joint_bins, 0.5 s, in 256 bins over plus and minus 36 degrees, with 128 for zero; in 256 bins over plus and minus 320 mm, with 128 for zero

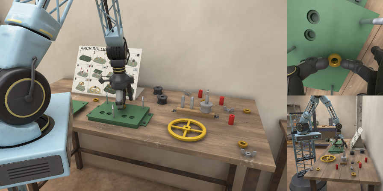R joints -42 32 11 125 -19 23 -2, 393 406 38, 3 0 -100, 33 94 1, 25, tips 0 -26 158, 30 95 176, 0 22 160, -30 95 176. Torso joints 495. Base. Camera 244 -537 510, 24 88 -40, 96 -27 -1

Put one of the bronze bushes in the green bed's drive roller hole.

127 130 127 128 127 125 129 47 128 124 130 128 128 128 128 134 130 128 128 128 128 128 128 128
